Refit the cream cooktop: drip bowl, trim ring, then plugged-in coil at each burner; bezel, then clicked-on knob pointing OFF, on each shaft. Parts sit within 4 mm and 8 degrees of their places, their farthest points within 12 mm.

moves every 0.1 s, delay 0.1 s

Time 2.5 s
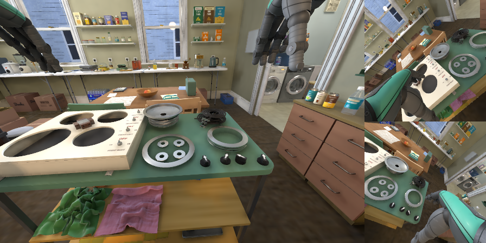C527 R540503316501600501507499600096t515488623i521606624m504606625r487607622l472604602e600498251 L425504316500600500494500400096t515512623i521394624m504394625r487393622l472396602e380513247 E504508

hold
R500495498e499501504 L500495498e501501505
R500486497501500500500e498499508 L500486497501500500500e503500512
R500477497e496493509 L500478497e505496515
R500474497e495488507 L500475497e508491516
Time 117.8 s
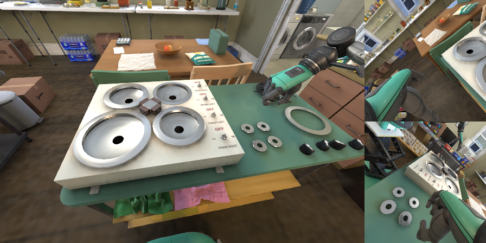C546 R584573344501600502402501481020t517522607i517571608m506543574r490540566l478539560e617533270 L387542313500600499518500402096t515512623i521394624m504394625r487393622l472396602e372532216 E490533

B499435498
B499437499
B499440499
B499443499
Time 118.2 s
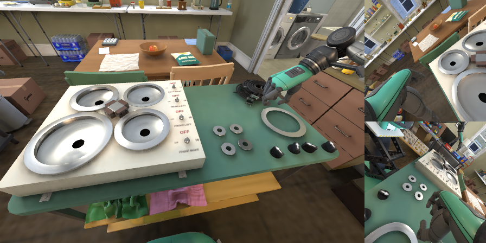C546 R583574344501600502402501481020t517522607i517571608m506543574r490540566l478539560e616533270 L387542313500600499518500402096t515512623i521394624m504394625r487393622l472396602e372532216 E490533

B499447499
B499451499
B499456499
B499462499
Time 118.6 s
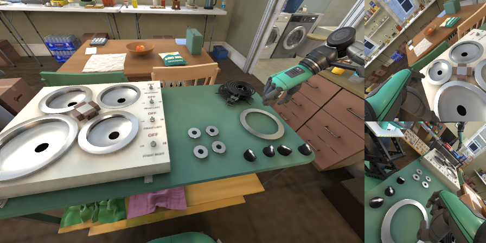C546 R583574344501600502402501481020t517522607i517571608m506543574r490540566l478539560e616533270 L387542313500600499518500402096t515512623i521394624m504394625r487393622l472396602e372532216 E490533

B499468500
B499475500
B500482500
B500489499
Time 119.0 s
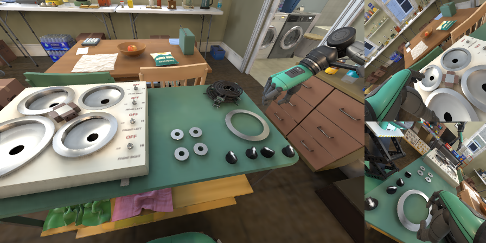C546 R583574344501600502402501481020t517522607i517571608m506543574r490540566l478539560e616533270 L387542313500600499518500402096t515512623i521394624m504394625r487393622l472396602e372532216 E490533

B500495500
hold
hold
hold
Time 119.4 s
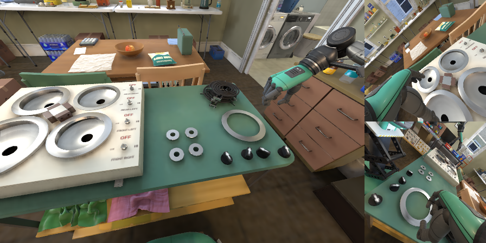C546 R584574344501600502402501481020t517522607i517571608m506543574r490540566l478539560e617533270 L387542313500600499518499402096t515512623i521394624m504394625r487393622l472396602e372532216 E490533

hold
hold
R500509500500501500500
R500519500500503500500
